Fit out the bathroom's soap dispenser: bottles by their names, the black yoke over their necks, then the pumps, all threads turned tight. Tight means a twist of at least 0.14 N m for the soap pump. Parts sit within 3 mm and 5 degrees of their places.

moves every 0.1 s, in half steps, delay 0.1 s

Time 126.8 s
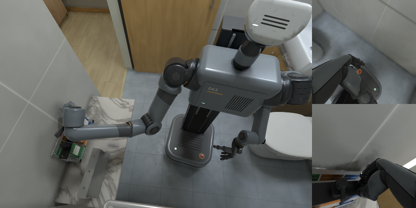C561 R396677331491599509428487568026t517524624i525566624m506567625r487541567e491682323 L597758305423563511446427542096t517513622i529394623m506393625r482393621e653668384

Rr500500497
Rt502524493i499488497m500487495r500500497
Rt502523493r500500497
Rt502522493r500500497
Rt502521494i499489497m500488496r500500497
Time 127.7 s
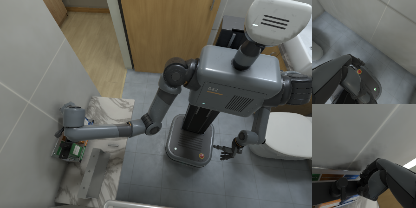C561 R396677331491599509428488568024t517526623i525565624m506566624r487541559e491682323 L597758305423563511446427542096t517513622i529394623m506393625r482393621e653668384

Rm500491497r500501499
R500500500501490502500
R501500502501474502500t502516496
R503502500500454500500i499493498
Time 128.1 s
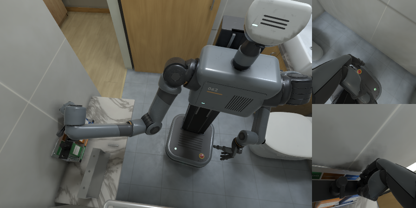C561 R395677331491599509423487563024t517525623i525565625m506566625r486542557e492682324 L597758305423563511446427542096t517513622i529394623m506393625r482393621e653668384

R504502502499434498500t502515496
R502502503500422500500m500492497
R502500503500418500500
R502502503502418499500
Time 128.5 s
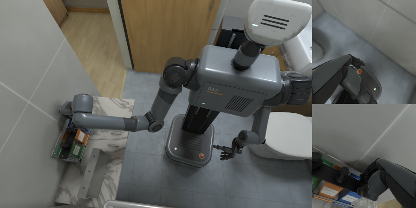C561 R396677331489599504403488523024t517525623i525565625m506566625r486543557e495686329 L597758305423563511446427542096t517513622i529394623m506393625r482393621e653668384

R501502504502418499500
R501502504500418500500
R501500504499416498500t501516496m500491497
R501502504499416498500
